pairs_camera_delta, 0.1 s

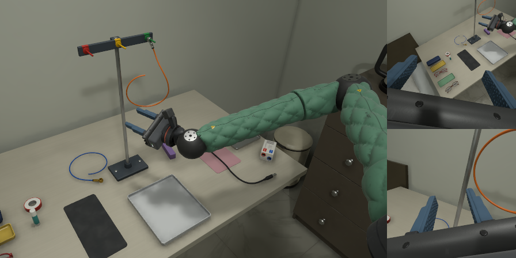R -183 -33 997, -86 -36 36, 50 -76 42, 49. L -292 57 245, -19 -9 98, 91 34 21, 110. Camera 1616, 5 -80 -59

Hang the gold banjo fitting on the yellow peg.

R: position x=-26 y=+38 z=+23 rotation rx=-8.0 ry=+1.4 rz=-5.0 grip=+3 | L: position x=+0 y=+0 z=+0 rotation rx=+0.1 ry=+0.0 rz=+0.1
